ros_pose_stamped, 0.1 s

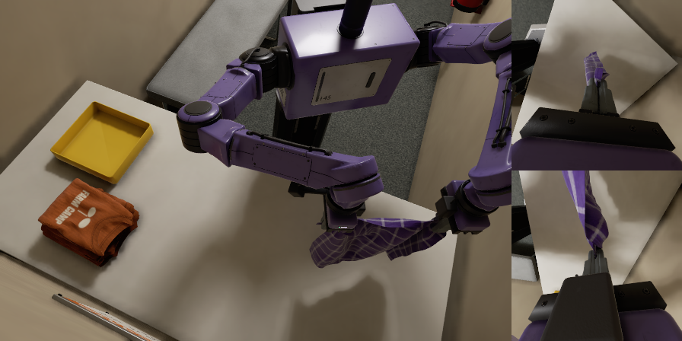R 510 -186 380, -1 0 -100, 98 -22 -1, 2. L 564 53 381, 0 0 -100, 98 -22 0, 6. Base. Camera 737 -414 1093, -47 12 -87, 21 98 2
right_pose: {position: {x: 0.5095, y: -0.1856, z: 0.3803}, orientation: {x: -0.782, y: -0.624, z: 0.004, w: 0.001}}
right_gripper: {position: 0.0024}
left_pose: {position: {x: 0.5638, y: 0.0529, z: 0.3812}, orientation: {x: 0.781, y: 0.624, z: 0.001, w: 0.001}}
left_gripper: {position: 0.0064}
base: {forward: 0.0000, left: 0.0000, turn_left: 0.000}

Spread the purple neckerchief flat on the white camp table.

right_pose: {position: {x: 0.5095, y: -0.1856, z: 0.3804}, orientation: {x: -0.781, y: -0.624, z: 0.004, w: 0.001}}
right_gripper: {position: 0.0039}
left_pose: {position: {x: 0.5636, y: 0.0527, z: 0.3812}, orientation: {x: 0.781, y: 0.625, z: 0.001, w: 0.001}}
left_gripper: {position: 0.0065}
